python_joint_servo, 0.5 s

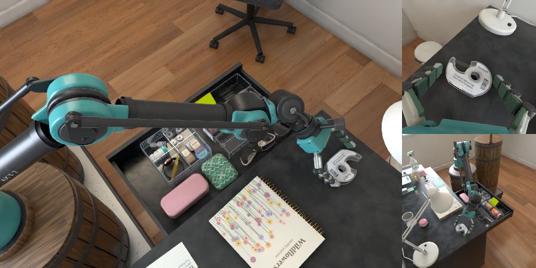R joints -68 63 122 -41 58 -122, 708 804 132, 71 28 -64, 37 -93 0, 116. Camera 792 329 1004, -42 24 -87, 62 78 -9
arm.servo_j([-1.182, 1.099, 2.123, -0.711, 1.012, -2.122])
arm.gripper.move(0.116)

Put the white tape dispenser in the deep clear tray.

arm.servo_j([-1.181, 1.103, 2.125, -0.709, 1.012, -2.124])
arm.gripper.move(0.098)
